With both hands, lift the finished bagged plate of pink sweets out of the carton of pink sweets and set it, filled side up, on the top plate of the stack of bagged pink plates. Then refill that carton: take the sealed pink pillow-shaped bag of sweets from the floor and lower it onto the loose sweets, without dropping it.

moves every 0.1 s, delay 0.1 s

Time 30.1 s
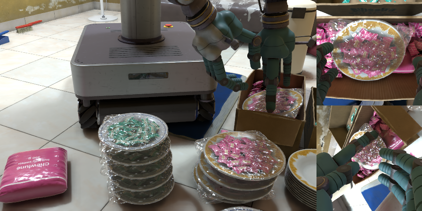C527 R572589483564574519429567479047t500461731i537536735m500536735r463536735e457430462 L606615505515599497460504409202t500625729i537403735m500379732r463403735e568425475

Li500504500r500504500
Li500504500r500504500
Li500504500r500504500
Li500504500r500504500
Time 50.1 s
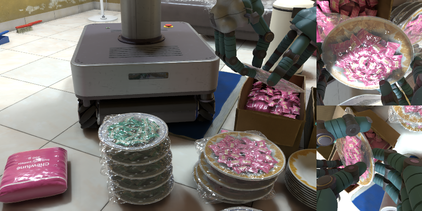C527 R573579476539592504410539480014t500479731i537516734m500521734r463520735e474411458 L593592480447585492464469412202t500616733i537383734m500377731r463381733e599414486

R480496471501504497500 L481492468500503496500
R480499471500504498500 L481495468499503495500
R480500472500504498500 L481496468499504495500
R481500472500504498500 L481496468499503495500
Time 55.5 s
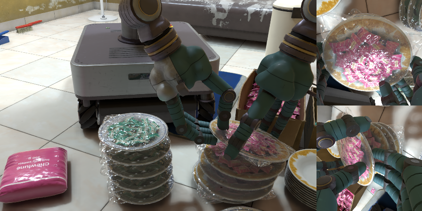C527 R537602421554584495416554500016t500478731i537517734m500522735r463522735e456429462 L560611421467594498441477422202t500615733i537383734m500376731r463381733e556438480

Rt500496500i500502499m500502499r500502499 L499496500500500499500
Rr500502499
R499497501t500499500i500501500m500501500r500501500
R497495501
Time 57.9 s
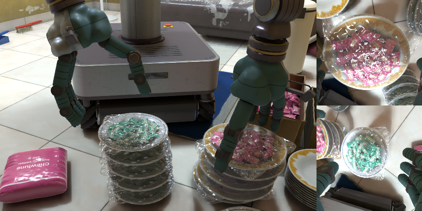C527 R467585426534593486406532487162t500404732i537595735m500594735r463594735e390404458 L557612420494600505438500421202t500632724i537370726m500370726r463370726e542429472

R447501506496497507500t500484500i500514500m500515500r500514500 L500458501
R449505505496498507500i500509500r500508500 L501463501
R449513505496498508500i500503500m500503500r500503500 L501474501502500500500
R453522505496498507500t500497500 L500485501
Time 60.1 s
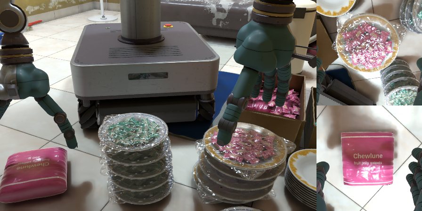C527 R409625431506596471403498475202t500383732i537614735m500614735r463614735e376437485 L557593420495600505438501421202t500632724i537370726m500370726r463370726e541405461

hold
hold
R500500501
R500503501
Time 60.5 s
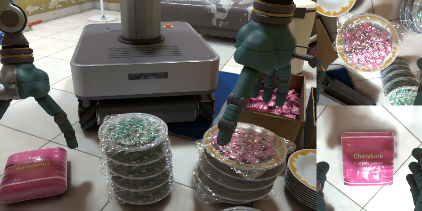C527 R409625431506596471403498475202t500383732i537614735m500614735r463614735e376437484 L557593420495600505438501421202t500632724i537370726m500370726r463370726e541405461

R501510502
R501517502
R500525501
R500529501t500502500i500498500m500497500r500497500
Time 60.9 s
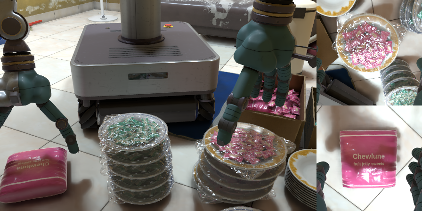C527 R409631432506596472403499475202t500383732i537614735m500614735r463614735e380442486 L557593420495600505438501421202t500632724i537370726m500370726r463370726e541405461

R500527501t500504500i500495500m500495500r500495500
R500522500t500504500m500495500r500495500
R500513500t500504500i500496500m500496500r500496500
R501505501i500496500m500496500r500496500
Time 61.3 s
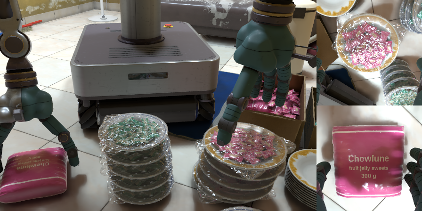C527 R409643432507596472403500475193t500387733i537609735m500608735r463609735e391453490 L557593420495600505438501421202t500632724i537370726m500370726r463370726e541405461

R500500500t500503500i500496500m500496500r500496500
Rt500503500i500496500m500496500r500496500
Rt500503499i500496499m500496499r500496499
Rt500503499i500496499m500496499r500496499
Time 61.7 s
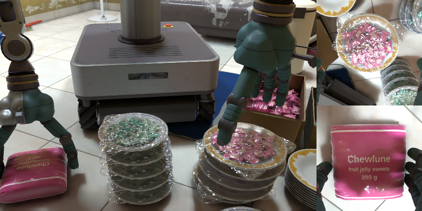C527 R409644432506596471403499475182t500391733i537603735m500602735r463602735e393455491 L557593420495600505438501421202t500632724i537370726m500370726r463370726e541405461

Rt500503500i500496500m500496500r500496500
Rt500504500i500495500m500494500r500494500
R499498501t500504500i500494500m500494500r500494500
Rt500505499i500495500m500494500r500494500
Rt500505499i500495500m500494500r500494500
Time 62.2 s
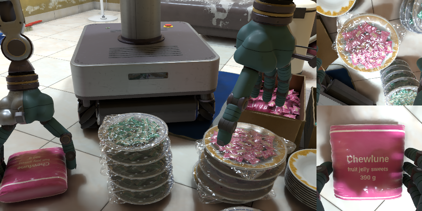C527 R409644432506596471403498475171t500396732i537596734m500595734r463595734e393455491 L557593420495600505438501421202t500632724i537370726m500370726r463370726e541405461

Rt500505500i500494500m500494500r500494500
Rt500505500i500494500m500494500r500494500
Rt500506501i500494501m500493501r500493501
Rt500507501i500494501m500493501r500493501
Rt500502501i500494501m500493501r500493501
Ri500495500
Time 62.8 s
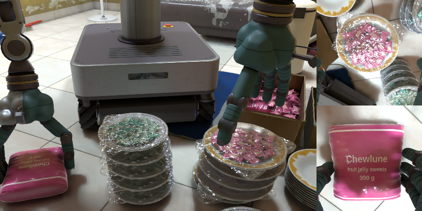C527 R409644432506596471403498475159t500401732i537590734m500588734r463588734e393455492 L557593420495600505438501421202t500632724i537370726m500370726r463370726e541405461

Rt500501500i500495500m500495500r500495500
Ri500495500m500495500r500495500
Ri500495500m500495500r500495500
Ri500495500m500495500r500495500
Ri500494500m500495500r500495500
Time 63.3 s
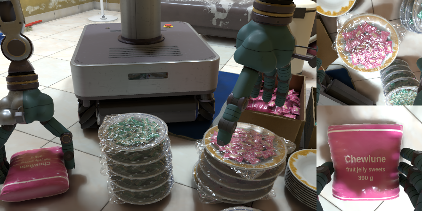C527 R409644432506596471403498475156t500399731i537585734m500583734r463583734e393455492 L557593420495600505438501421202t500632724i537370726m500370726r463370726e541405461

Ri500494500m500495500r500494500
Ri500494500m500494500
Ri500494500r500494500
Ri500494501m500494501
Ri500494501r500494501
Ri500494500m500495500r500494500
Ri500495500
Ri500495500m500496500r500495500
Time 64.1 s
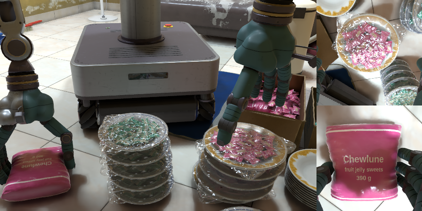C527 R409644432506596471403498475150t500399731i537578734m500577735r463577734e393455492 L557593420495600505438501421202t500632724i537370726m500370726r463370726e541405461

Ri500494500m500495500r500494500
hold
Rm500495500
Ri500494500m500495500r500494500
Rm500495500
Rm500495500
Ri500495500m500495500r500495500
Ri500495500m500495500r500495500
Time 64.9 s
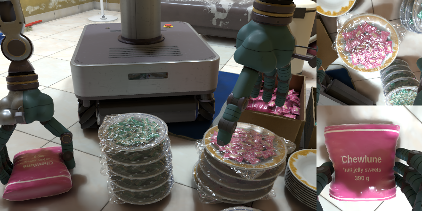C527 R409644432506596471403498475144t500398731i537573734m500571735r463571734e393455492 L557593420495600505438501421202t500632724i537370726m500370726r463370726e541405461

Ri500495500m500495500r500495500
Ri500495500m500495500r500495500
Ri500495500m500495500r500495500
Ri500495500m500495500r500495500
Ri500495500m500495500r500495500
Ri500495500m500495500r500495500
Ri500495500r500495500
Ri500499500m500495500r500500501
Ri500501500
Rm500495500
Rr500500499
Rr500500499
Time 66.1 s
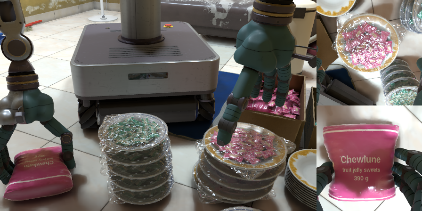C527 R409644432506596471403498475139t500398731i537572735m500565735r463570735e393455491 L557593420495600505438501421202t500632724i537370726m500370726r463370726e541405461

hold
Rm500495500
Rt500519501m500499499r500498500
Rt500524501i500496500m500497499r500496500
Rt500526501i500493500m500494499r500493500
Rt500521501i500492500m500491500r500492500
Rt500517501i500491500m500491500r500491500
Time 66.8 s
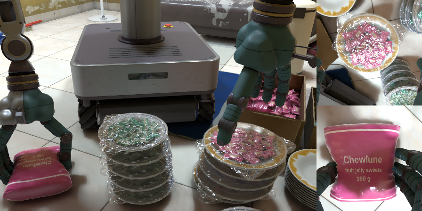C527 R409644432506596471403498475125t500412731i537571735m500566734r463570734e393455492 L557593420495600505438501421202t500632724i537370726m500370726r463370726e541405461

Rt500515501i500492500m500491500r500491500
Rt500514500i500492499m500492499
Rt500513500i500492499m500492499r500492499
Rt500513500m500492499
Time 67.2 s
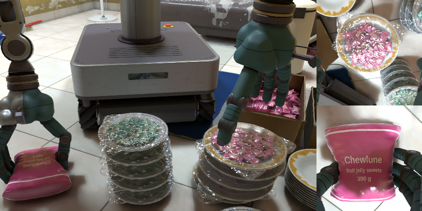C527 R409644432506596471403498475113t500420732i537566735m500561735r463566735e393455491 L557593420495600505438501421202t500632724i537370726m500370726r463370726e541405461

Rt500513500i500493500r500492500
Ri500493500m500492500
R500495501 L500496501
R500492501t500512500r500493500 L500493501t500498501i500502501m500501501r500502501
R500484500t500512500i500494499 L500482501t500492505i500507505m500506505r500508505
R500475500t500512500m500493499r500493499 L499470501t500489507i500511507m500511507r500511507
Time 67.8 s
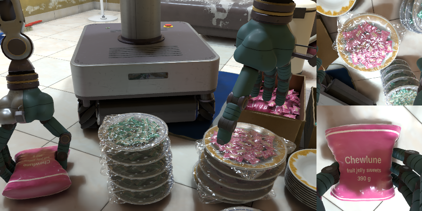C527 R409643432505596471403498475108t500422732i537564735m500558735r463563735e392454491 L557592420495600505438501421202t500632724i537370727m500370726r463370727e541404460

R500465501t500512500 L497457504500500501500t500496502i500502501m500502501r500502501
R500461501t500512500i500494500 L495449509501499502500t500501499i500502500m500502501r500501500
R500459501t500512500r500494500 L494445513503498506500t500499501i500503502m500504502r500503502
R500458501i500494500r500494500 L494445514504496510500i500503502m500505503r500503502
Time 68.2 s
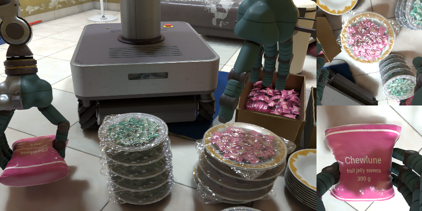C527 R409631432505595471403497476106t500423732i537563734m500557734r463562734e380443487 L556577422494600503439499421202t500625728i537377730m500376730r463377731e543385456

R505454502501500498500t500512500 L494447515506495514500t500496502i500503502r500504502
R511450503501500497500 L494449516507494517500t500494503m500502501
R520449505502500495500e479461489 L495456515507494518500t500499500m500501500r500500501e549479513
R527450508502500492500i500494499m500493499e480465493 L496466514506493518500t500499500m500501500r500500501e548493513
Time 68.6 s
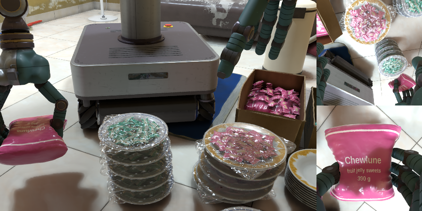C527 R411613432506595470403498476105t500424732i537562735m500557734r463561734e369427482 L552555428478597507445494417202t500622730i537380733m500381733r463381733e557364458

R532452509503500488500e480468497 L495479514506494518500t500493503i500504502m500505502r500504502
R533454509503500486500r500494500 L494489513505494518500t500500501i500501501m500499500r500501500
R534456508503500484500 L495496513505494517500t500501500
R535456510504500483500 L496500513504494517500
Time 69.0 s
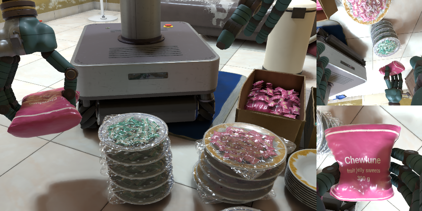C527 R423593436518595473403511477104t500424732i537562734m500557734r463561735e359413482 L549544433456589511455488412202t500619732i537382734m500384734r463383734e574362463

R535455509504501482500t500512500i500494500 L496501513504494516500
R535455509503501483500 L495502514504494516500
R535456510503501483500 L494502514504494516500
R535456510503501482500r500493499 L494502514503493516500
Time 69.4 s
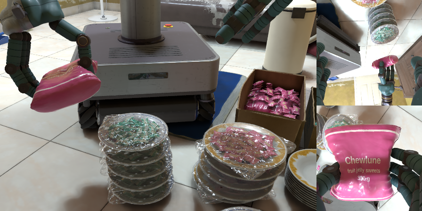C527 R438575439537590477408533480104t500425732i537562735m500557734r463561735e351403485 L546544438437576512465486407202t500621731i537381734m500381734r463381733e587373468

R534456509503501482500m500493499 L494501513503493515500
R535456510503500482500 L494501514504493515500
R537458509503500482500 L494502513504493516500
R538461510503501481500 L493503515504493517500
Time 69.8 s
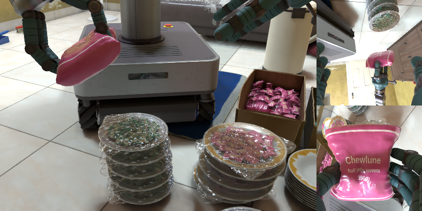C527 R453557443556580480417554483103t500425732i537562735m500557734r463561734e345398490 L542544443421561510477485404202t500621731i537381734m500381734r463381733e596387474

R540469511503501480500 L493503516504493517500
R541479512503501480500t500511499 L491502517504492518500
R542489512503502480500 L491503517504492518500
R543496512503502480500i500493499m500492499 L491503517504492518500
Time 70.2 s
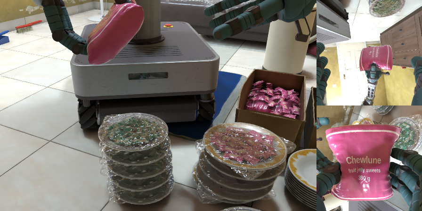C527 R470545447574564482433574488102t500426732i537562735m500557734r463560734e343402495 L539544449408540505490488401202t500621731i537381734m500381734r463381733e602406484

R543501512503502480500t500511499r500493499 L490503517504492518500
R543502512503502480500 L490503517504492519500
R543501512503502480500m500491500r500492500 L490503516504492518500
R543501512503502481500i500492500 L491502515504493516500
